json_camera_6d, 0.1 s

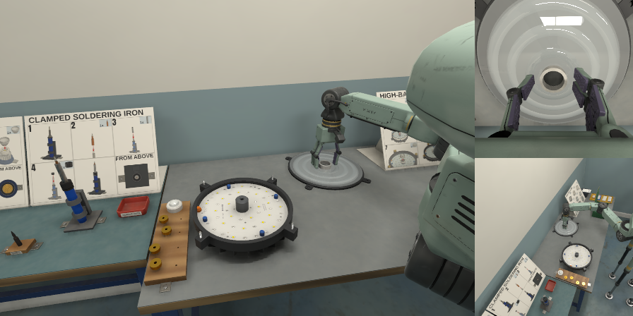R 339 14 922, 3 88 47, -99 9 -9, 70. Base. Camera 493, -4 -88 -47
{"arm": {"position": [0.339, 0.014, 0.922], "rotation": [0.125, 0.463, -0.878, -0.992, 0.089, -0.094], "gripper": 0.070}, "base": [0.000, 0.000, 0.000]}

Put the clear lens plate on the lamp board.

{"arm": {"position": [0.339, 0.014, 0.922], "rotation": [0.126, 0.463, -0.877, -0.991, 0.089, -0.095], "gripper": 0.036}, "base": [0.000, 0.000, 0.000]}
